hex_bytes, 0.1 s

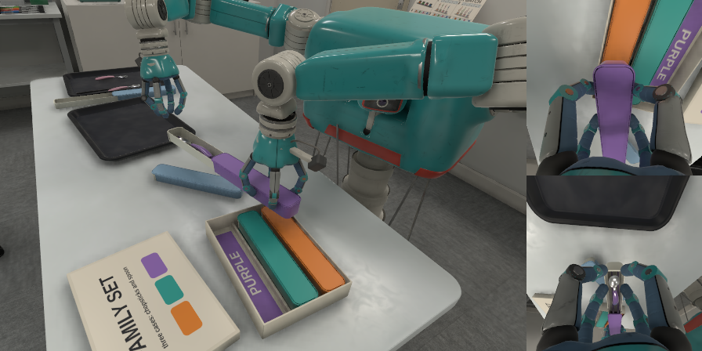R -212 324 724, 14 98 -16, 99 -14 0, 30, tips 0 -22 123, 22 0 123, 0 21 123, -21 0 123. L 38 363 473, 1 100 1, -1 1 -100, 56, tips 0 34 122, 35 0 122, 0 -35 123, -35 0 122. Base. Camera 455, 3 57 82, 100 -6 0

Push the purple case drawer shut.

80C7E87F8800800800C3F800800800800800800800800800800800800800800800800800800AC68008008008008007F38008008008008007F3800800800
